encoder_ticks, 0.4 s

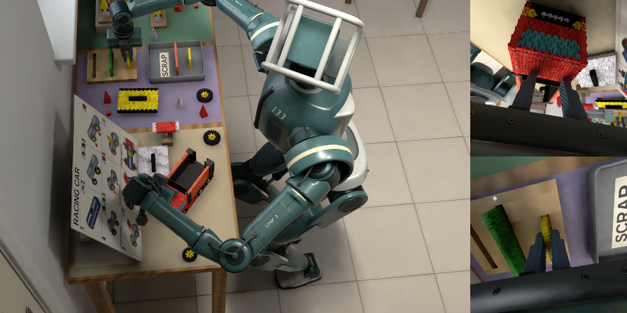R joints 78 67 -83 75 87 -86 -75, 487 -482 48, 0 0 -100, -99 11 0, 9. L joints 70 32 -65 85 -73 98 99, 438 91 104, -40 -40 -82, 71 -70 0, 34. Torso joints 280. Base. Camera 482 970 1673, -14 -51 -85, -98 22 3
2941,2807,1107,2903,3034,1072,1193,9,2843,2415,1307,3018,1215,3166,3176,34,280,0,0,2048

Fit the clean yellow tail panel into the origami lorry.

2948,2806,1109,2905,3031,1060,1195,5,2840,2414,1302,3016,1210,3166,3175,34,280,0,0,2048
